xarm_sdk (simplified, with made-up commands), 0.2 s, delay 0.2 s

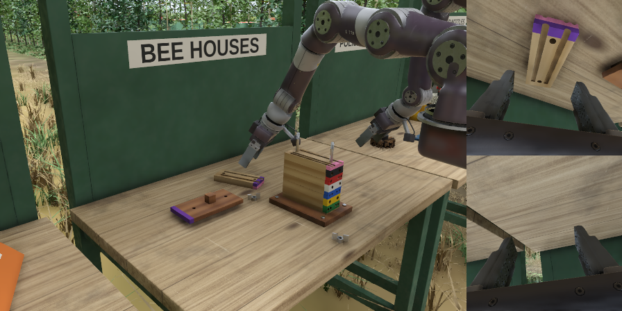R 507 -189 113, 64 1 -77, -1 100 0, 76. L 646 203 87, 43 26 -87, -51 86 0, 76. Base. Camera -268 900 514, 77 -54 -34, -57 -82 0
right.set_servo_cartesian([507.0, -189.4, 113.4, 179.7, 39.5, -179.7])
right.set_gripper_position(689)
left.set_servo_cartesian([646.5, 203.1, 87.0, 179.7, 30.0, -149.1])
left.set_gripper_position(687)
base.move(0.0, 0.0, 0.0)

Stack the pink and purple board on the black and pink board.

right.set_servo_cartesian([506.8, -189.3, 113.5, 179.8, 39.5, -179.7])
left.set_servo_cartesian([664.9, 215.0, 60.1, 180.3, 33.7, -150.0])
